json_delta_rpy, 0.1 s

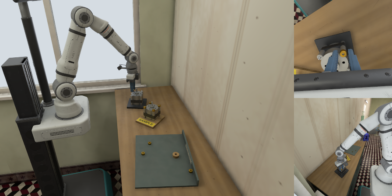R 471 110 100, 0 0 -100, 47 89 1, 23. Camera 237 -1171 735, 22 85 -48, 97 -25 -1

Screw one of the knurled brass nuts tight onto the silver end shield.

{"arm": {"position": {"x": 0.0, "y": 0.1, "z": 0.0}, "rotation": {"roll": -0.3, "pitch": 0.2, "yaw": 12.0}}}
